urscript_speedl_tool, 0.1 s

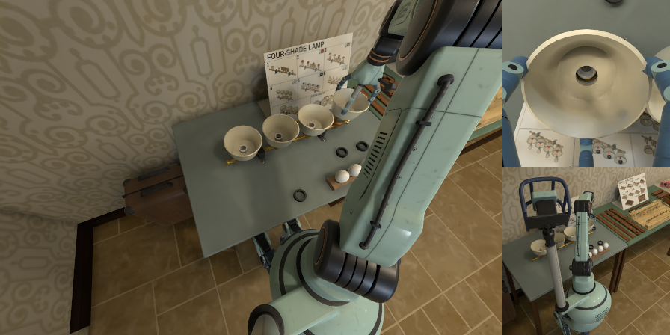R 390 455 542, 0 100 0, -100 0 7, 128, tips 0 -73 147, 62 36 147, -62 35 147. Base. Head -22 62. Camera 625, 0 88 47, 100 0 0

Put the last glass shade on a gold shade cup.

speedl(in_tool([-0.001, 0.001, 0.020, 0.00, 0.00, 0.00]), a=5)
rq_move(53)
set_thumb([0.000, 0.000, 0.000])
set_index([0.000, 0.000, 0.000])
set_middle([0.000, 0.000, 0.000])
set_base([0.000, 0.000, 0.00])
set_head([0.00, 0.00])
